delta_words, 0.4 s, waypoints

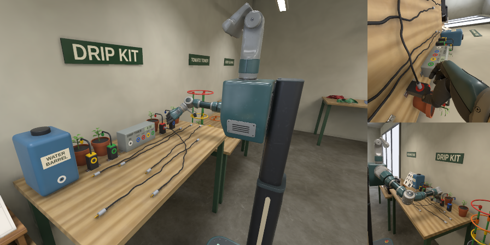R -107 423 1248, -61 74 29, -43 0 -90, 12, tips 17 28 106, 17 66 108, 7 44 74, -10 40 66, -22 39 59. Base. Camera 513, 0 31 95, 100 -2 0

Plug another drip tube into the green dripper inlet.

R right 18 up 7 near 77 ccw 14 tipleft 1 open 3t500498501i500502500m500500500r500500500l501500499 B500500500
